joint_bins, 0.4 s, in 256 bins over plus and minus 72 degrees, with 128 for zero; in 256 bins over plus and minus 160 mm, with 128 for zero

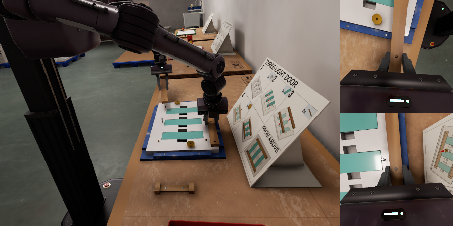R joints 72 11 -110 55 -44 13 -131, 553 3 33, 1 38 -92, 100 -3 0, 30. L joints 82 81 -122 114 -43 -2 -147, 336 301 77, 4 -30 -95, -99 -12 0, 30. Torso joints 807. Base. Camera 465 -772 489, -9 88 -46, 99 5 -9

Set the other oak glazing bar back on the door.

129 128 128 129 128 128 128 37 127 125 129 129 128 127 130 36 128 128 128 128
